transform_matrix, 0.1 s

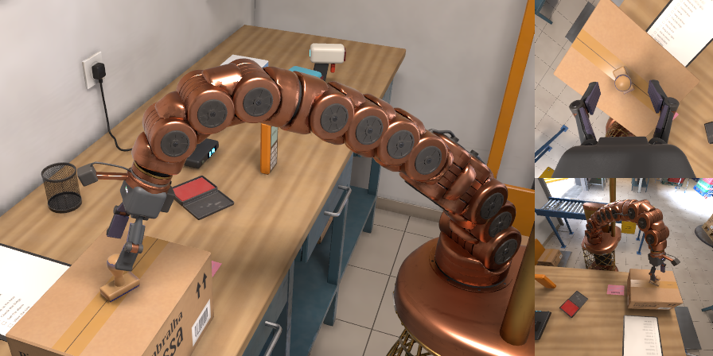R 602 501 258, 32 30 -90, 67 -74 -1, 77. Camera 102 1140 910, 30 -78 -55, -93 -37 2
matrix: 0.665 0.675 0.320 0.602 0.603 -0.738 0.302 0.501 0.440 -0.008 -0.898 0.258; gripper: 0.077

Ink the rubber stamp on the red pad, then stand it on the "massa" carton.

matrix: 0.667 0.675 0.316 0.592 0.605 -0.738 0.299 0.492 0.435 -0.008 -0.900 0.294; gripper: 0.096
